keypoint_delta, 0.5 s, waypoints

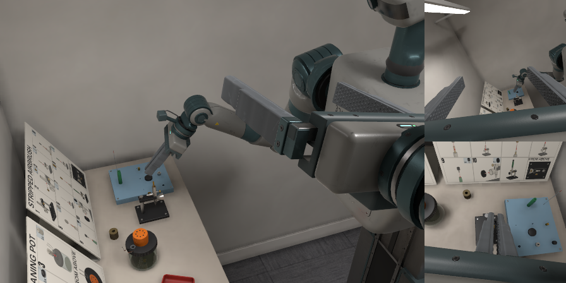R -196 904 1101, -59 80 -7, -12 0 99, 6. L 83 236 412, -39 16 91, 91 24 34, 128. Base. Camera 1078, 0 59 81, 100 0 0

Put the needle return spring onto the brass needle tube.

R508511488499500507501501494 L500500500500500501500500501 B500500500
